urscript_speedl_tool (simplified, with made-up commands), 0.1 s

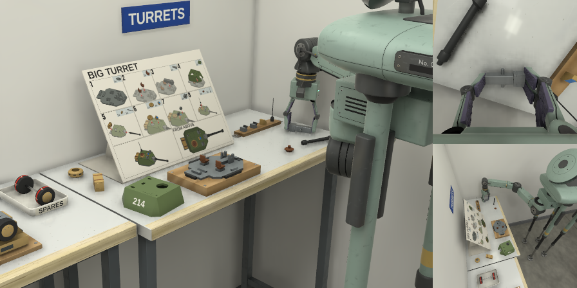R 279 591 1797, -4 100 1, -95 -4 32, 71. Base. Camera 612, 1 34 94, 100 -2 0

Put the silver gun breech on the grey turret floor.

speedl(in_tool([0.005, 0.002, -0.040, -0.05, -0.09, 0.08]), a=5)
rq_move(117)
set_base([0.000, 0.000, 0.00])
